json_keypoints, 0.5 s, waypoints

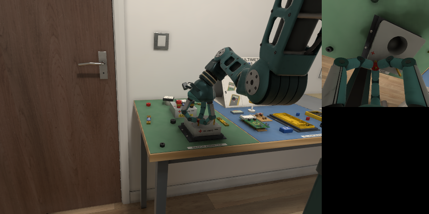R 411 17 62, 0 0 -100, -13 -99 0, 13, tips 0 -15 135, 13 7 135, -13 7 135. Base. Camera -180 298 352, 92 -21 -34, -21 -98 3
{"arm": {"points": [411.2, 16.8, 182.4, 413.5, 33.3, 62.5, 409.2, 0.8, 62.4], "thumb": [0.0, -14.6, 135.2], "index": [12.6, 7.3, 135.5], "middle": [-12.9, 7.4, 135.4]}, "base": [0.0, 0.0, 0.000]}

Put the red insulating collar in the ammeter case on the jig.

{"arm": {"points": [411.1, 16.9, 170.7, 412.7, 27.0, 50.7, 410.0, 7.2, 50.7], "thumb": [0.0, -10.9, 133.0], "index": [6.3, 3.7, 131.1], "middle": [-6.5, 3.8, 131.0]}}
